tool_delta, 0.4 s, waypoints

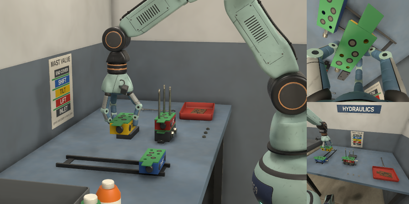R -110 368 1380, -1 100 0, -98 -1 21, 44, tips 0 -54 146, 14 12 143, -13 12 143. Base. Camera 505, 0 22 98, 100 0 0

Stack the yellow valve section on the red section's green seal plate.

R408498448501500501485t500530494i498482494m501480494
